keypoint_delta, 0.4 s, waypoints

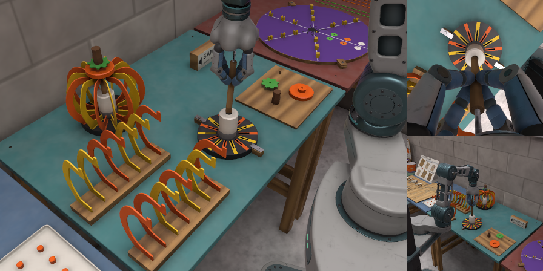R 72 541 785, 0 100 0, 63 0 -77, 10, tips 0 -14 157, 15 0 157, 0 15 157, -13 0 157. Base. Camera 748, 0 69 73, 100 -1 0

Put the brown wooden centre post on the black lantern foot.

R502506499509500495489500506t500513493i479500487m500478487r522500487 B500500500
